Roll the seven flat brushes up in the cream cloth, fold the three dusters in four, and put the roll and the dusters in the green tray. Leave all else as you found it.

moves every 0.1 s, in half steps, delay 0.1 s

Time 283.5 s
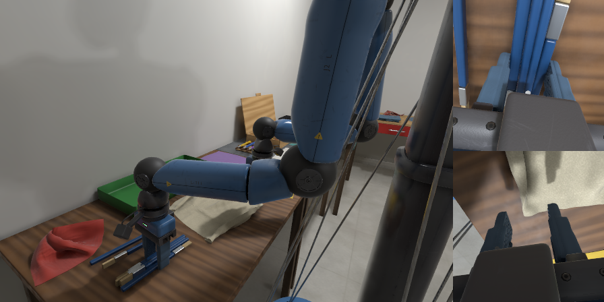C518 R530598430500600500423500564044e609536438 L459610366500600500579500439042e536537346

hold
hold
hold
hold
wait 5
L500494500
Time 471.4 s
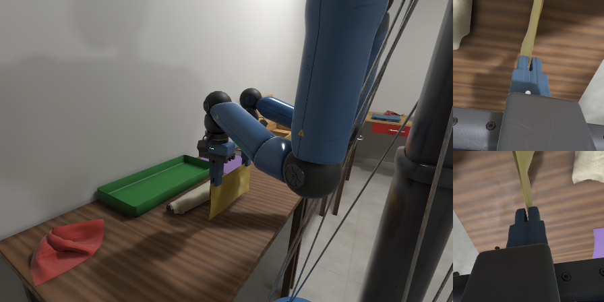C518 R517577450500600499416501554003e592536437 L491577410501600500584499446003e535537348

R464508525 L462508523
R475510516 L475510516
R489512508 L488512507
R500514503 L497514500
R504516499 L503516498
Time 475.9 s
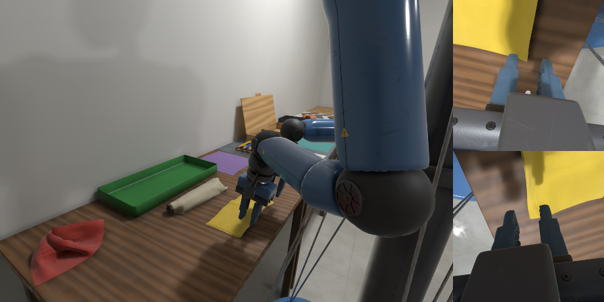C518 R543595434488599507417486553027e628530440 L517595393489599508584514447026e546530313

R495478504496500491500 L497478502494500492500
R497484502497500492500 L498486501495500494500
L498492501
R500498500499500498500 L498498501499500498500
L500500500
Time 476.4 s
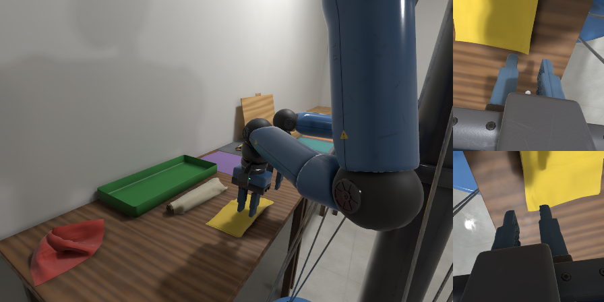C518 R542590434494600503416493554027e625531438 L516591394495600504584507446026e547531317

hold
L500500500500498500503
R500498507 L500500503500490500500
R502496519499500498500 L498498504500482500506
R501494534 L498498507499478498500
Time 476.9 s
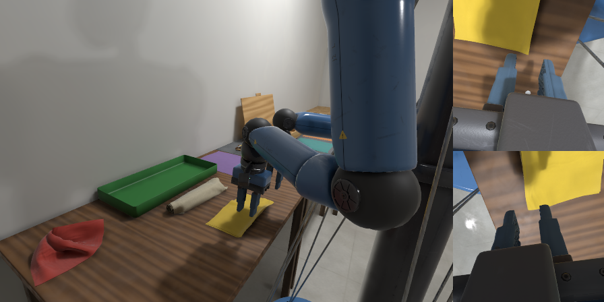C518 R542590436495600503416494554027e625531437 L516591394495600503588506452032e547531317

R500490550499500498500 L498498511500474497503
R499486563500502497500 L498496517500470497500
R501486572499502496500 L496496518498468497503
R499484578 L497498520498468497500
R498484584500500497500 L496498521500466497503
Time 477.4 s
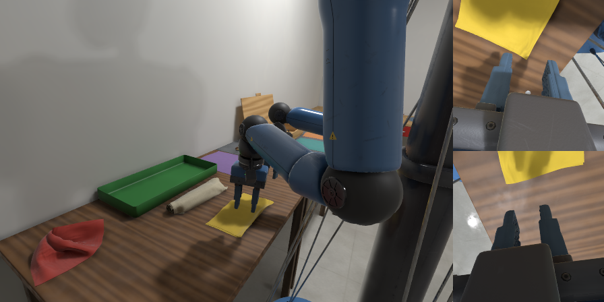C518 R543587451497600501416497554027e622532430 L515590398497600501597503476038e545533322

R496486585500500497500 L497496522500466497500
R495486584500500497500 L497496522499466496503
R493488578500500497500 L498498521498468497500
R491490572500500497496 L497498522499468498500
R487494567 L500500523500466500500
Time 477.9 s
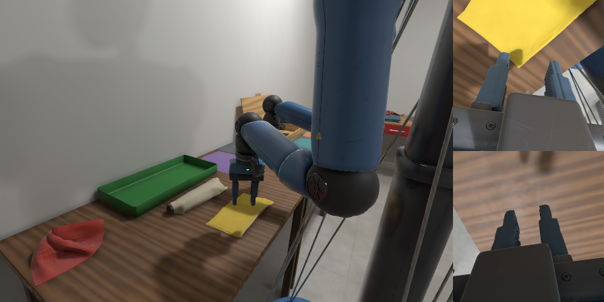C518 R541583475500600500416500554027e605536428 L514589405499600499599501511044e542535330

R485494566500500500493 L501502524500466500500
R483494568 L500506527502466499500
R480494570502500499497 L500508530502464499500
R477496572 L500510530500464500500
R473496575500500500497 L501512532500464500500
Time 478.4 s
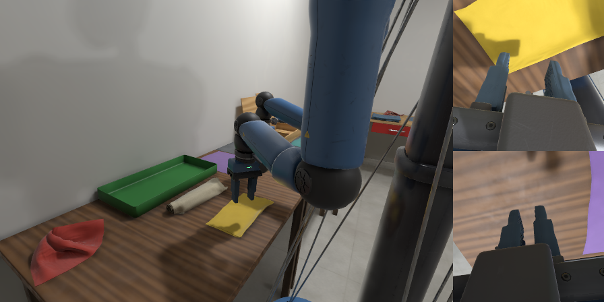C518 R537582493500600500416500554017e595537436 L514591411500600500591500540044e540536335

R472496573 L503514530500464500500
R473496570500500500496 L504514529500464500500
R473496568 L505516526500466500500
R475496564503500500500 L505516524500468500500
R477496560 L503518518500470500500
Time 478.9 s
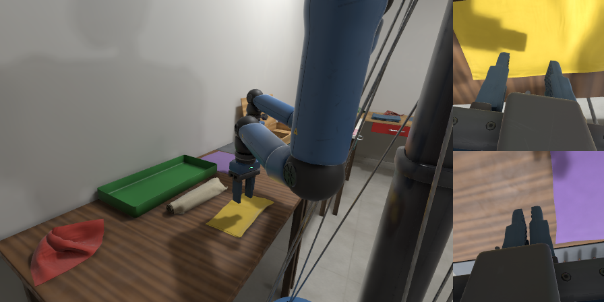C518 R529581512500600499416500554009e582534451 L515595419500600499573501569044e537536342

R478496554 L502520513502472499500
R481496544 L504522509502478499500
R483496535500500500491 L505524506501484502500
R489498526 L502526503500488500500
R494498515 L501526502500492500500
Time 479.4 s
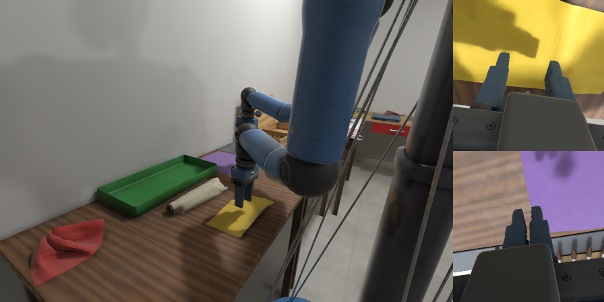C518 R524581525500600500416500554007e574530462 L516602422500600500556500583044e536537345

R498500507 L501522502
L502518499
L500514500
L500514500
L500512500
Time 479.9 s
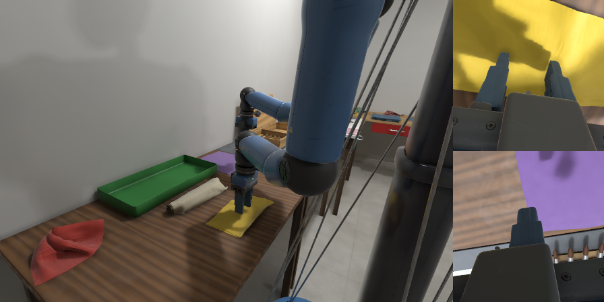C518 R524581526500600500416500554000e573529464 L516607423500600499554500584044e536537346

L502510499
L500506500
L500504500
L500502500500498500500
hold
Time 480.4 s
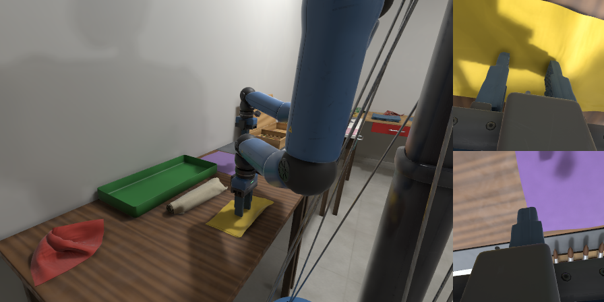C518 R524581526500600500416500554000e573529464 L516609423500600499554500584044e536537347

hold
hold
L500502500
L500506500
hold
hold
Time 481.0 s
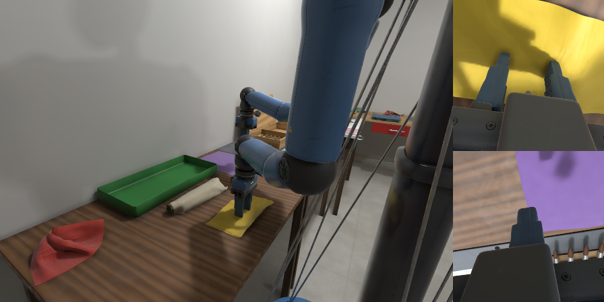C518 R524581526500600500416500554000e573529464 L516610423500600499554500584044e536537347

hold
L500502500500500500490
L502504499
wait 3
L499504498500500500497
R500498500
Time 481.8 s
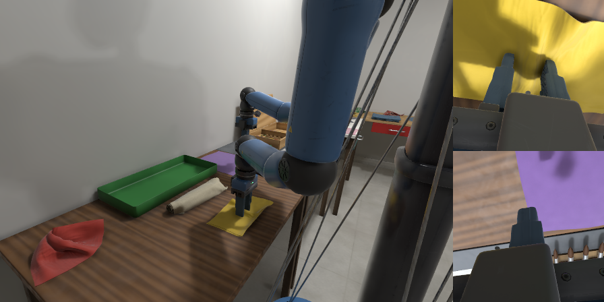C518 R524581526500600500416500554000e573529464 L516610423500600500554500584031e536537347

hold
L500504497500500500490
hold
hold
hold
L500504500497500500490
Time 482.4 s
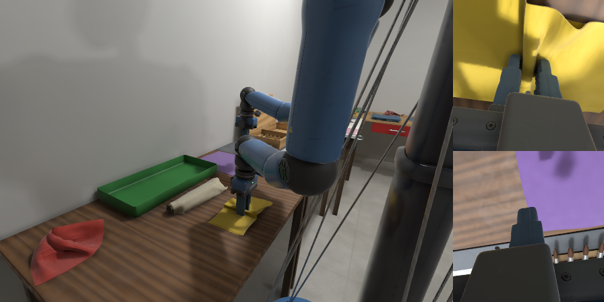C518 R524581526500600500416500554000e573529464 L516610423500600500553500584021e536537346

hold
L500504497500500500497
hold
L499504498500500500495
L500504497500500500495
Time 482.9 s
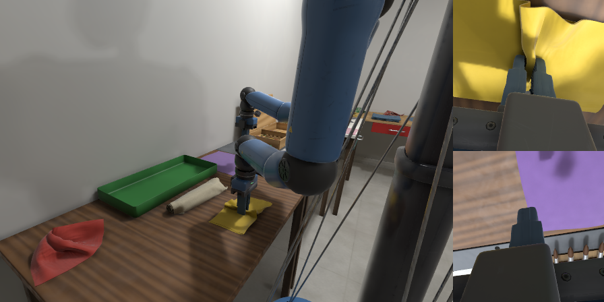C518 R524581526500600500416500554000e573529464 L516610423500600500554500584011e536537347

L500504497500500500495
L499506498500500500495
hold
hold
L500498500
L500492497
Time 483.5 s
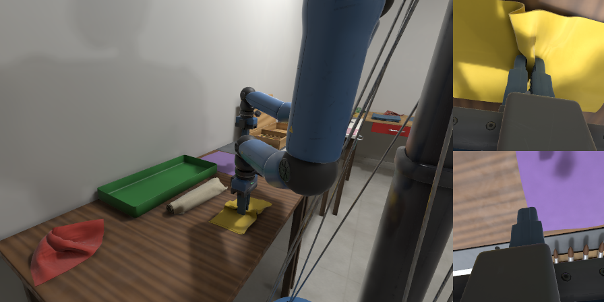C518 R524581526500600500416500554000e573529464 L516610423500600500554500584009e536537347

L499484498
L500474500
L502466499
L502464499498502501500
L500464500
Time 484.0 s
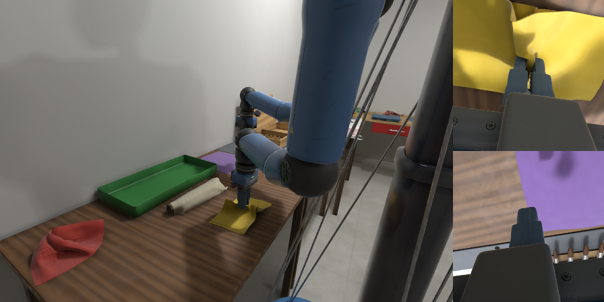C518 R524581526500600500416500554000e573529464 L516604422500600500554500584009e536537345

L498464501
L499464498
L499462498
L499460498
L498458497
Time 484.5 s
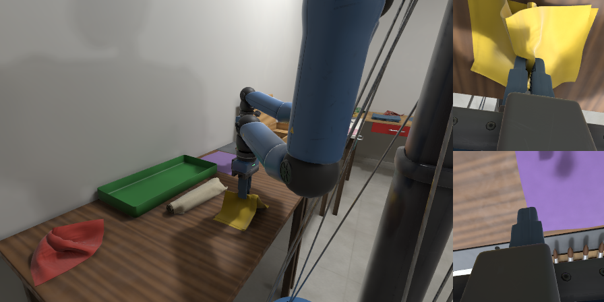C518 R524581526500600500416500554000e573529464 L516592422500600500554501584009e536537345

L496460495
L495462496499500498500
L495466496
L492470493
L490476487
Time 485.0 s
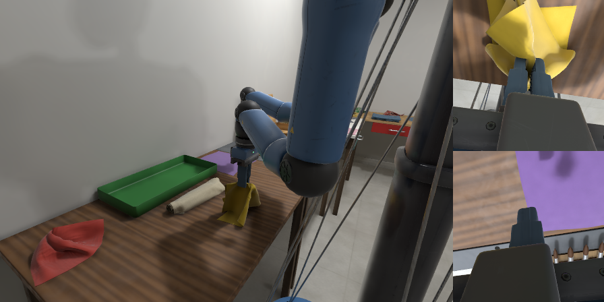C518 R524581526500600500416500554000e573529464 L515582421500600499554501584009e536537345

L486478481
L480480473
L474482465
L469484456
L465488453
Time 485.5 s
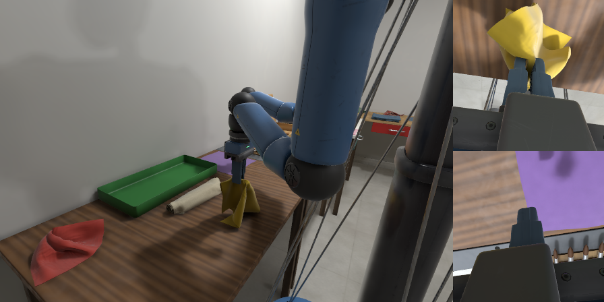C518 R524581526500600500416500554000e573529464 L508577413500600499554500584009e538536341

L464492452
L466494451
L463496447
L461500444
L457502439
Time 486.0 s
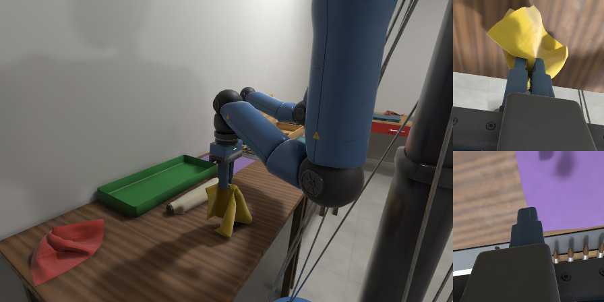C518 R524581526500600500416500554000e573529464 L499575400501600500554500584009e542536337

L455504436
L458504437
L463504443
L469502458
L480502473
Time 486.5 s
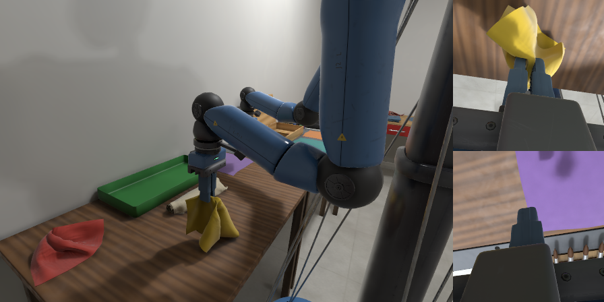C518 R524581526500600500416500554000e573529464 L487577383501600500554500584009e549535336

L490502487
hold
hold
hold
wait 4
L500504500
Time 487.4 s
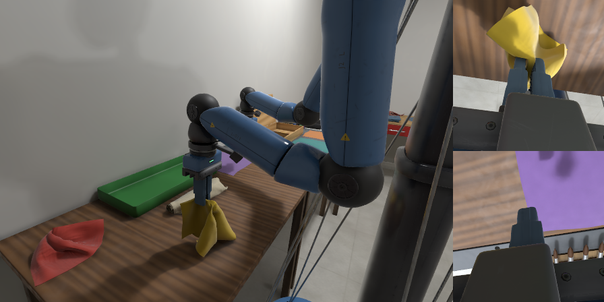C518 R524581526500600500416500554000e573529464 L486577381500600499554501584009e549535336

L499510498
L500516497
L500520497
L499522498
L498520497
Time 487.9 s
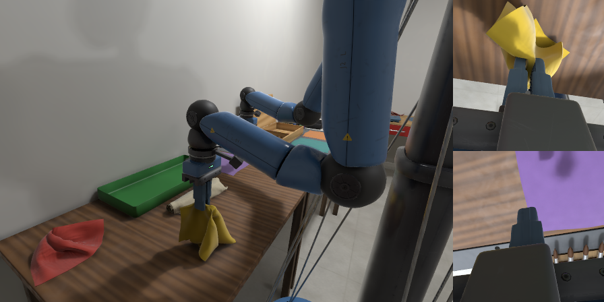C518 R524581526500600500416500554000e573529464 L486581381500600499554501584009e550535336

L496518495
L498514494
L496512495
L495512494
L495510494
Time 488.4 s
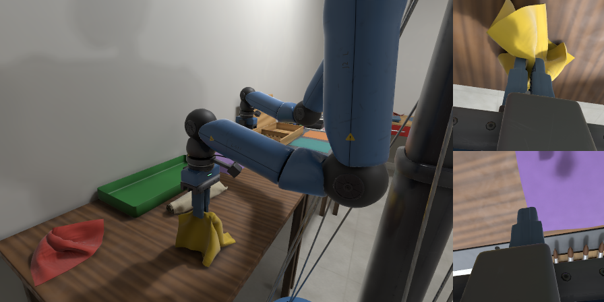C518 R524581526500600500416500554000e573529464 L485585380500600499554501584009e551535336

L497510492
L497512492
L498512497
L499512498
L500514500
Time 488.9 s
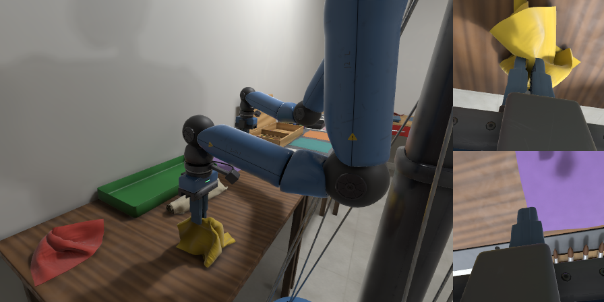C518 R524581526500600500416500554000e573529464 L484589378500600499554501584009e551535336

L500516500
L500516500
L500514500
L502512499
L500510500
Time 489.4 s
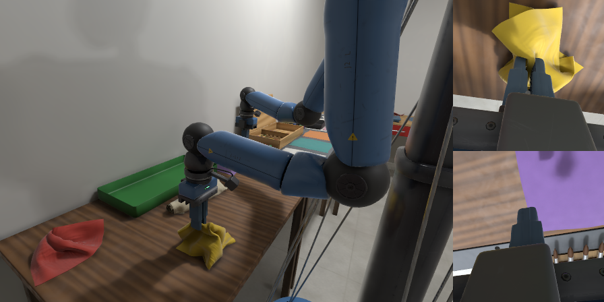C518 R524581526500600500416500554000e573529464 L484593378500600499554501584009e551535336

L500506500
L500502500
hold
hold
R500500487500500500510
R501500474500500500513
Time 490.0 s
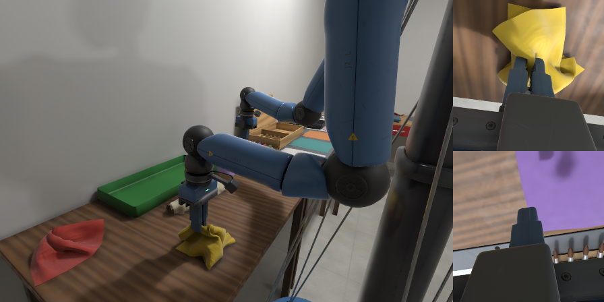C518 R524581526500600500416500554000e573529464 L484594378500600499554501584009e551535336

R499500456
R496500438500500500514
R496500421
R496500408500500500507
R496500401
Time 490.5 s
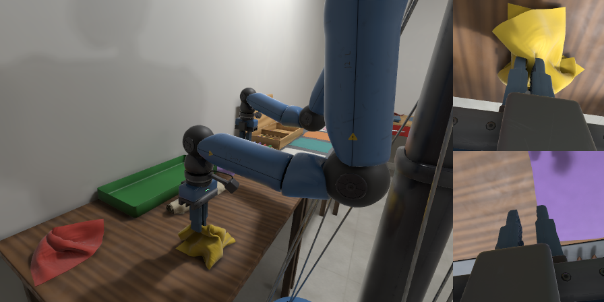C518 R523581513500600500416500554020e577533455 L484594378500600499554501584009e551535336

R495500396500500500506
R494500395
R494500395498500501507
R493500400
R492500409
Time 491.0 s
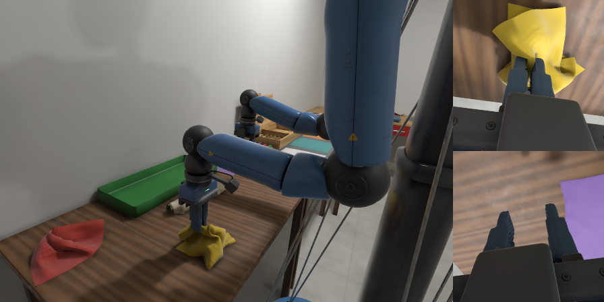C518 R521581484500600501416499554040e587536441 L484594378500600499554501584009e551535336

R491500414
R491502417
R491504414
R488504414
R490508413
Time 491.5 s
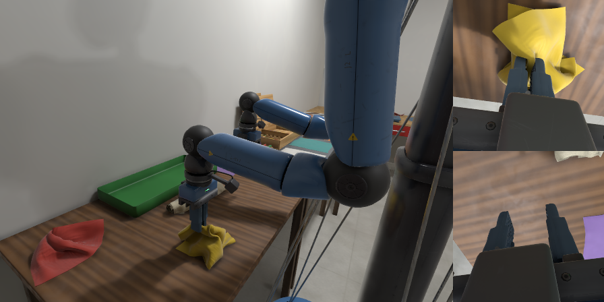C518 R519581460500600501416499554040e594537436 L484594378500600499554501584009e551535336

R490510413
R488510414
R488510417
R487510422
R487512425
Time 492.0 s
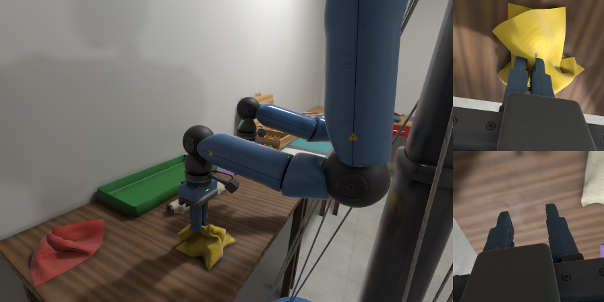C518 R516583436500600501416499554040e595537436 L484594378500600499554501584009e551535336

R489514431
R489514438
R488512447
R489514456497500500527
R490520463
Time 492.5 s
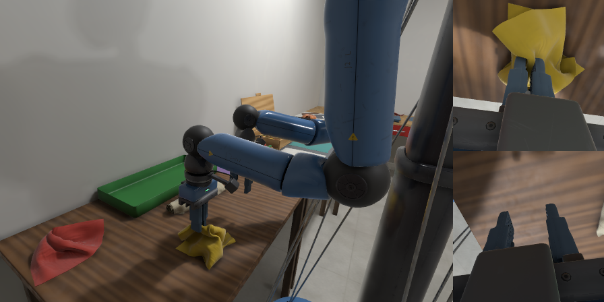C518 R512588417500600501416499554040e590536435 L484594378500600499554501584009e551535336

R490522470500500500540
R493522478500500500540
R495518484500500500540
R497510492498500501537
hold
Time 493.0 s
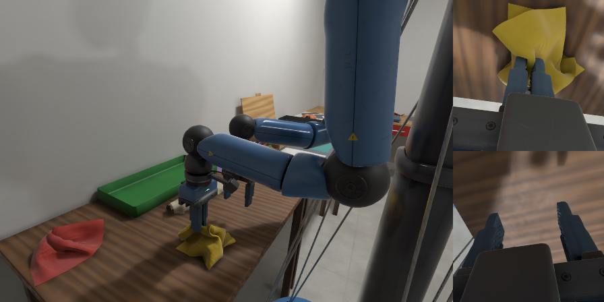C518 R510593411500600501416500555071e587536434 L484594378500600499554501584009e551535336

hold
hold
hold
hold
hold
L500490500
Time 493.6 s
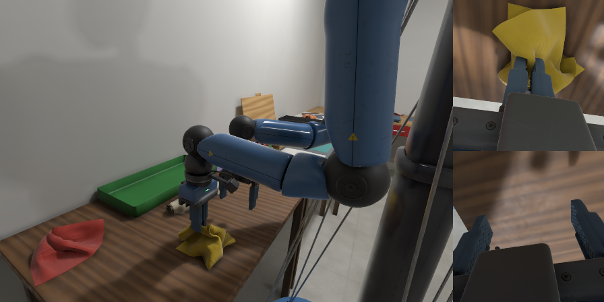C518 R510593410500600500416500554094e587536434 L484594378500600499554501584009e551535336

L499480498501500502500
L498468497
L498458497501500502500
L495450496501500502500
L495450494501500502500
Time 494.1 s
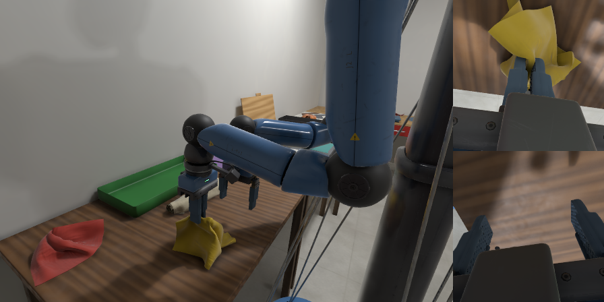C518 R510593410500600500416500554094e587536434 L483586378499600500554501584009e552535336

L495454494501500502500
L495460494501500502500
L491468492502500503500
L489474488
L486476485501500502500
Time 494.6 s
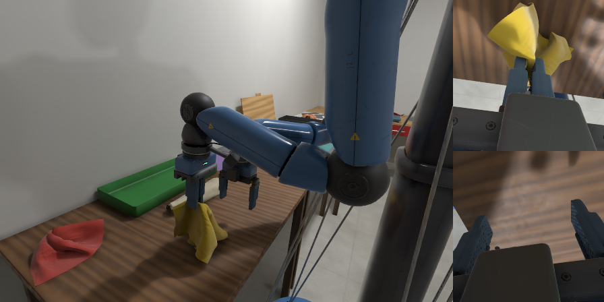C518 R510593410500600500416500554094e587536434 L481575375497600502554500584009e552535337

L482478483502500503500
L482482479
L480484477500500503500
L479488478501500504500
L479492478
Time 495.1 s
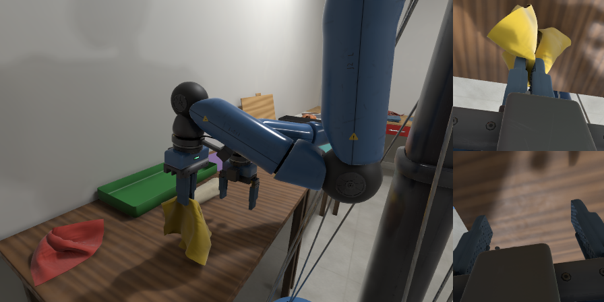C518 R510593410500600500416500554094e587536434 L476570370494600504554500584009e551535340

L482498479
L482504479498500497500
L482510479
L480514477496500495500
L480516477496500495500
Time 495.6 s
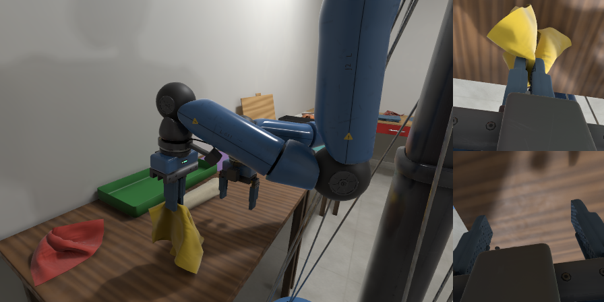C518 R510593410500600500416500554094e587536434 L471571364495600503554500584009e548536342

L480518477496500495500
L480522477
L480524477498500497500
L480524477498500497500
L480524477
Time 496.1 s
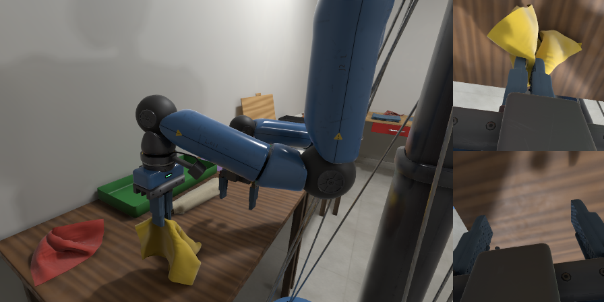C518 R510593410500600500416500554094e587536434 L465577358500600500554500584009e543536344

L480526477497500500500
L481530474
L480534473500500500500
L478538471
L480538473
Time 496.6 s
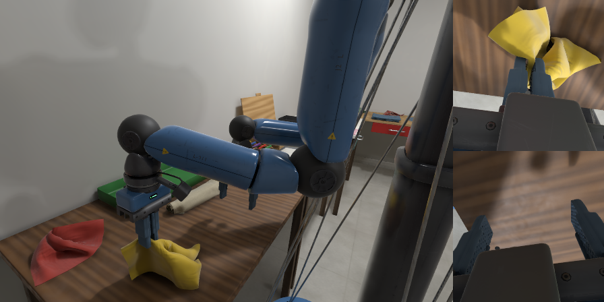C518 R510593410500600500416500554094e587536434 L460586351500600500554500584009e539537345

L482534476
L487524482
L492516489
L496508495
L499502498
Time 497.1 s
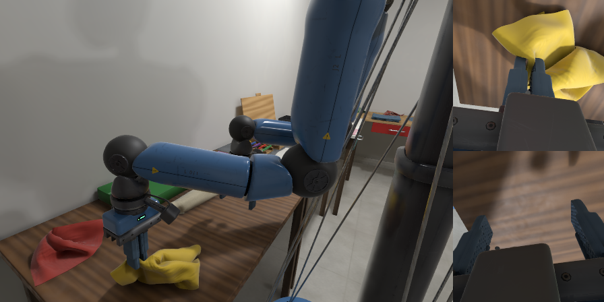C518 R510593410500600500416500554094e587536434 L456593346500600500554500584009e536537345

hold
hold
hold
R495500494497500502491
R488500487494500505482
R480502477491500504500
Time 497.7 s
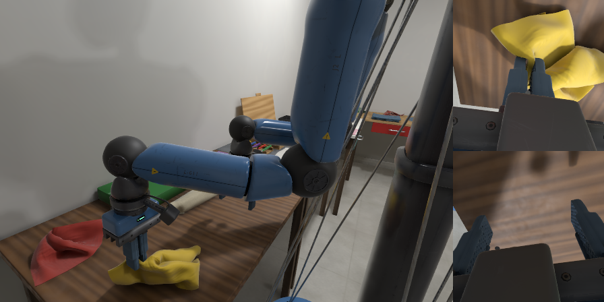C518 R509593409498600498416500554094e587536434 L456593346500600500554500584009e536537345

R473502470489500506474
R467504462489500508500
R463504457489500508477
R462504456488500507500
R462504456488500507492
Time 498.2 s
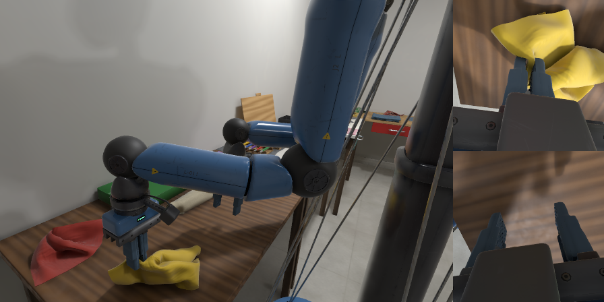C518 R501594400492599488416500554058e582536432 L456593346500600499554500584009e536537346

R466506458489500508500
R469506461489500508500
R473510463489500506500
R474512465492500506500
R475516464492500506500
